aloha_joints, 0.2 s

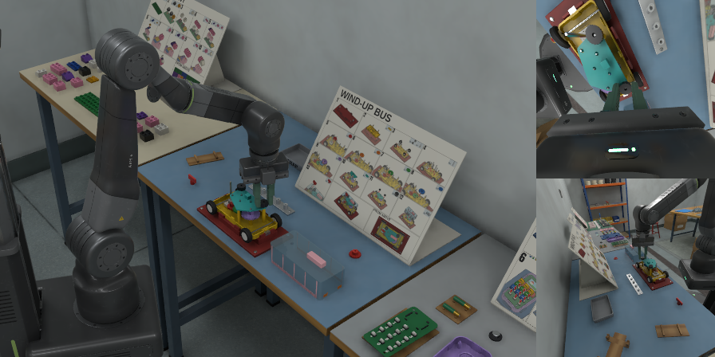R joints -24 22 96 0 61 111, 460 109 894, 0 0 -100, 100 6 0, 20. Torso joints 337. Base. Camera 129 -1336 1980, 19 80 -57, 97 -23 0
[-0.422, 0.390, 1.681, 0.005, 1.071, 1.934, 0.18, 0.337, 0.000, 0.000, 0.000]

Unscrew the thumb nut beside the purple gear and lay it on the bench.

[-0.421, 0.391, 1.679, 0.003, 1.075, 1.446, 0.00, 0.337, 0.000, 0.000, 0.000]
